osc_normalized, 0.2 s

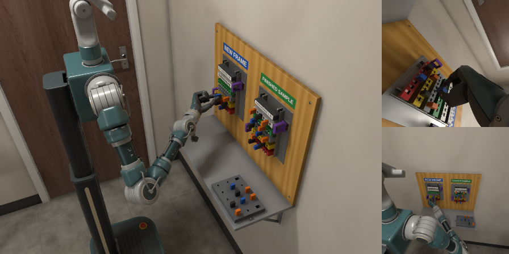R 527 -31 1151, 97 5 25, -5 100 0, 0, tips 17 36 123, 17 57 125, 6 45 62, -10 43 56, -22 42 51. Base. Camera 10 -1183 1974, 26 74 -62, 94 -35 -3

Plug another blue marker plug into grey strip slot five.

[0.021, 0.003, 0.009, 0.001, 0.001, 0.028, 1.00, 0.000, 0.000, 0.000, 0.000, 0.000, 0.000, 0.000, 0.000, 0.000, 0.000, 0.000, 0.000, 0.000, 0.000, 0.000, 0.000, 0.000, 0.000]
